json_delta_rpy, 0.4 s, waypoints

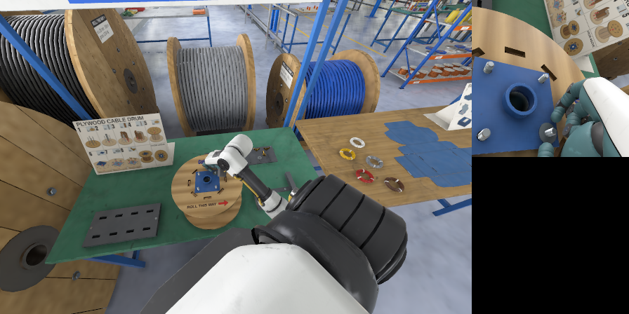R 396 -237 960, 0 0 -100, 90 44 0, 15, tips 17 26 107, 18 68 108, 6 44 70, -10 41 62, -22 40 56. Base. Head -41 51. Camera 48 -54 1546, 47 -41 -78, -66 -76 0

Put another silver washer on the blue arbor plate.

{"arm": {"position": {"x": 0.5, "y": -0.5, "z": 1.8}, "thumb": {"thumb_x": 0.0, "thumb_y": 0.4, "thumb_z": -0.3}, "index": {"index_x": 0.0, "index_y": 0.2, "index_z": -0.8}, "middle": {"middle_x": 0.0, "middle_y": 0.0, "middle_z": 4.0}, "ring": {"ring_x": 0.0, "ring_y": -1.0, "ring_z": 3.0}, "little": {"little_x": 0.0, "little_y": 0.0, "little_z": 2.0}}, "base": {"forward": -0.1, "left": -0.2, "turn_left": 0.0}}
